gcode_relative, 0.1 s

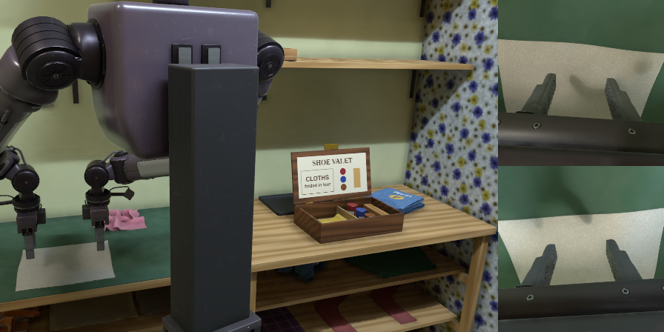R 476 27 59, 2 1 -100, -97 25 -1, 60. L 524 205 60, 2 0 -100, 97 -26 2, 60. Base. Camera -805 435 662, 78 -57 -27, -58 -81 4

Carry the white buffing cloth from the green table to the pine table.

T1 G91 G1 X2.1 Y1.4 Z-10.9 A0.1 B0.3 C-0.2 S60.4
T2 G91 G1 X2.1 Y-0.2 Z-9.8
